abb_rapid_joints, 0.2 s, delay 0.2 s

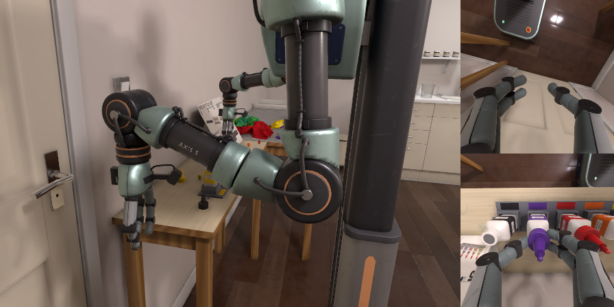R joints 1 57 65 59 -78 -114, 382 -641 152, 0 0 -100, -4 100 0, 26, tips 0 -21 145, 12 22 146, -12 22 146. L joints -14 6 126 6 -112 -74, 328 253 183, 0 0 -100, -22 98 0, 34, tips 0 26 145, 12 -25 146, -12 -25 146. Torso joints 893. Base. Camera 29 759 513, 23 -93 -28, -97 -24 2
T_ROB_R: MoveAbsJ [1.5,56.8,65.0,58.8,-77.9,-113.6], vmax, fine, tool0;
T_ROB_R: g_MoveTo 25.6;
T_ROB_R: Set_thumb [0.0,-20.8,144.6];
T_ROB_R: Set_index [11.5,22.2,145.7];
T_ROB_R: Set_middle [-11.5,21.6,145.9];
T_ROB_L: MoveAbsJ [-13.5,5.8,126.0,6.1,-112.5,-73.7], vmax, fine, tool0;
T_ROB_L: g_MoveTo 33.7;
T_ROB_L: Set_thumb [0.0,25.8,145.4];
T_ROB_L: Set_index [11.5,-24.9,146.4];
T_ROB_L: Set_middle [-11.5,-25.2,146.4];
Set_torso [893.0];
Set_base [0.0,0.0,0.0];

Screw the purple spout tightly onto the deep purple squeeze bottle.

T_ROB_R: MoveAbsJ [1.6,56.5,64.6,58.7,-77.8,-103.4], vmax, fine, tool0;
T_ROB_R: g_MoveTo 11.0;
T_ROB_R: Set_thumb [0.0,4.1,133.7];
T_ROB_R: Set_index [11.5,1.3,137.8];
T_ROB_R: Set_middle [-11.5,0.7,137.9];
T_ROB_L: MoveAbsJ [-13.5,5.6,126.0,6.0,-112.6,-73.7], vmax, fine, tool0;
T_ROB_L: g_MoveTo 34.3;
T_ROB_L: Set_thumb [0.0,26.4,145.3];
T_ROB_L: Set_index [11.5,-25.0,146.3];
T_ROB_L: Set_middle [-11.5,-25.6,146.2];
Set_base [0.0,-0.1,0.0];
